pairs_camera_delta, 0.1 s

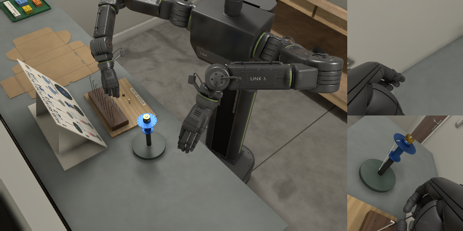R -237 -87 1380, 0 65 76, 33 71 -62, 5, tips 15 27 90, 15 52 92, 6 36 62, -8 33 56, -18 33 50. L 51 62 1012, 0 65 76, 59 -61 52, 81, tips 13 10 103, 18 -89 104, 3 -90 105, -11 -90 102, -24 -88 86. Base. Camera 1155, 0 -65 -76

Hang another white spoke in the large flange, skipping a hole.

R: position x=+0 y=+7 z=+8 grip=+1 thumb thumb_x=+0 thumb_y=+0 thumb_z=+0 index index_x=+0 index_y=-1 index_z=+0 middle middle_x=+0 middle_y=+0 middle_z=+0 ring ring_x=+0 ring_y=+0 ring_z=-1 little little_x=+0 little_y=+0 little_z=+0 | L: position x=+0 y=+0 z=+0 | base forward=+0 left=+0 turn_left=+0.0
